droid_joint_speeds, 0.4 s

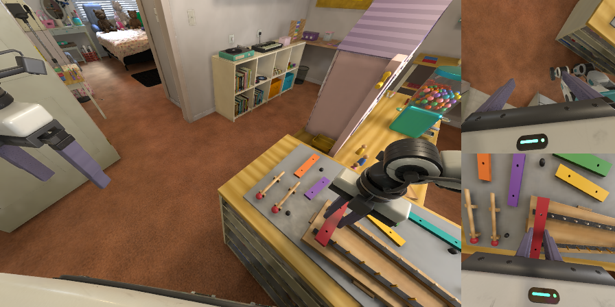R joints 105 63 -118 126 -93 74 101, 358 -267 79, 0 0 -100, -63 -78 0, 27. L joints 128 88 -100 128 109 -111 43, 293 372 259, 0 0 -100, 0 -100 0, 128. Torso joints 365. Base. Head 8 47. Camera 149 11 534, 68 9 -73, 13 -99 0

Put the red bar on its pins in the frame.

[-0.11, -0.04, -0.04, -0.02, -0.12, -0.08, 0.05, 1.00, 0.00, 0.00, 0.00, 0.00, 0.00, 0.00, 0.00, 0.00, 0.000, 0.000, 0.000, 0.000, 0.00, 0.00]
